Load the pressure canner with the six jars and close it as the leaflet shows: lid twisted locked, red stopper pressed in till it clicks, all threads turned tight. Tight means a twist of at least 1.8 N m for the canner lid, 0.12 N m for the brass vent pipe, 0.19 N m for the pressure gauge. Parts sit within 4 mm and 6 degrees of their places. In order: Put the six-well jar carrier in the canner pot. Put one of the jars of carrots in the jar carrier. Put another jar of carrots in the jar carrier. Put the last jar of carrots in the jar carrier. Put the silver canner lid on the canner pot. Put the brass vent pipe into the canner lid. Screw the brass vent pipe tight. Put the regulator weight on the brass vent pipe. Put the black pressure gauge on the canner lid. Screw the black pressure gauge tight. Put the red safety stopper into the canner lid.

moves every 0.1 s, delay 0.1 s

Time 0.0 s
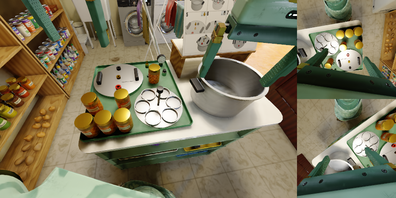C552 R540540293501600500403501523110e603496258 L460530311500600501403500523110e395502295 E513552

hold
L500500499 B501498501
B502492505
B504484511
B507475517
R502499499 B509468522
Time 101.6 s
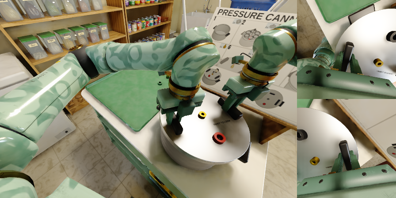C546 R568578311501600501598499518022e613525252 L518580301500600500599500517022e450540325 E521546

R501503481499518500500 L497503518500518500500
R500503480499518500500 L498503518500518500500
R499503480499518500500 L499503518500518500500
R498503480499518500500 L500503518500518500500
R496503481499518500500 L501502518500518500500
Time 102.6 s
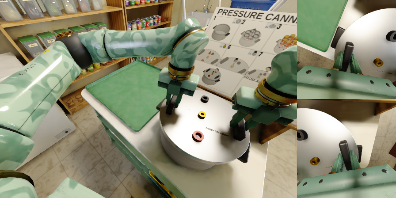C546 R565579293501600501587500450022e619528243 L521580319500600500586500450022e448532324 E521546

R494503487499512500500 L502502512500512500500
R495503490499509500500 L500502509500509500500
R497503493499506501500 L498502506500506500500
hold
L496502504
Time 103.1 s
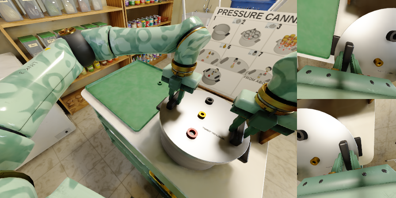C546 R563579290501600501578500438022e619529243 L523580322500600500578500437022e450531324 E521546

hold
R499503496
hold
hold
R498503495499503501500 L497502504500503500500
R497504494499504501500 L498502505500504500500
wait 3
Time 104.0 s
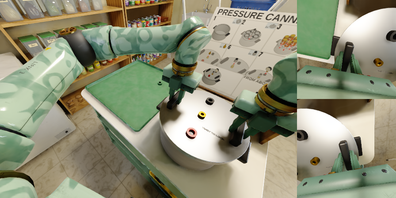C546 R563579290501600502577500436022e620529243 L523580322499600499576500436022e451531324 E521546

R500502497499501500532 L498500504501501500532
R501496498500499500500 L499495503501499500500
R501483498 L499487503
R502471498501499500500 L500480499
R509470492500495500500 L500475498
R519475485499490500500 L500474499
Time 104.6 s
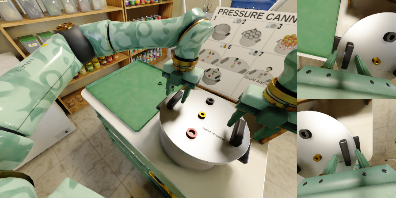C546 R564570288501600503579500439054e620524240 L523574323499600500577501436054e451526323 E521546

R530489478499485500500 L500478499500500500500
R536502473500482500500 L500483499
R538508472500480500500 L500491499
R538508472499480500500 L500497499
R537508472499480499500
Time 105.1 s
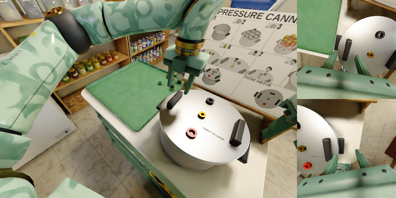C546 R582568276500600502594501466054e628526217 L523565323500600500577501436054e451521322 E521546

R537508472499480499500
R538508471499480499500
R537508472499481499500
R531507477499484499500
R523505483499488499500
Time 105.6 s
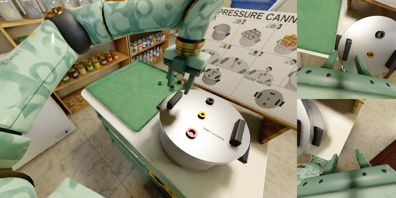C546 R602572261500600501600500501054e630534193 L523566323499600500577501437054e451521322 E521546

R512503491
hold
hold
hold
R500499500500499500500
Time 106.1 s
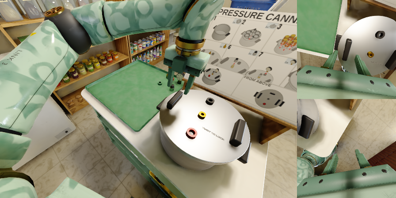C546 R606573258500600500600499508054e629535190 L523566323499600500577501437054e451521322 E521546

B500502495
R500500499500500500500 B499505486
R499500499 B498509477
B498513467
B498517458
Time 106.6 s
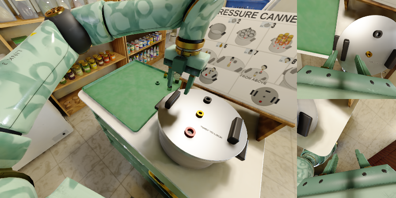C546 R606573258500600500600500509054e628535188 L523566323499600500577501437054e452521323 E521546

B497520449
B497523442
R500499499 B497526434
B497528429
B497529425
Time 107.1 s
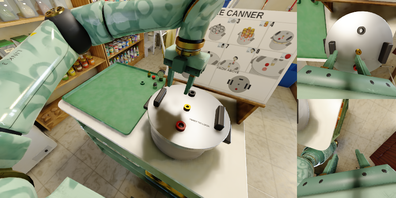C546 R606573258500600500600500509054e627535187 L523566323499600500577501436054e453521323 E521546

B497531420
B496532420
B496533418
B497532419
B497532419
